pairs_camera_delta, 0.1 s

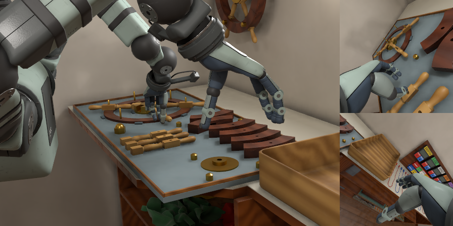R 98 7 685, 7 96 28, 98 -12 18, 81, tips 13 -10 103, 18 89 104, 3 90 105, -11 90 102. L -28 14 1346, 6 96 27, 35 24 -91, 28, tips 13 -19 104, 20 -59 106, 5 -60 106, -8 -34 56. Base. Camera 438, -7 -96 -27

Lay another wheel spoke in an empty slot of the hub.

R: position x=+0 y=+0 z=+0 | L: position x=-4 y=+16 z=-15 rotation rx=-0.2 ry=-2.2 rz=-0.6 grip=+1 thumb thumb_x=+0 thumb_y=+0 thumb_z=+0 index index_x=+0 index_y=+0 index_z=+0 middle middle_x=+0 middle_y=+0 middle_z=+0 ring ring_x=+0 ring_y=+0 ring_z=+0 | base forward=+0 left=+0 turn_left=+0.0
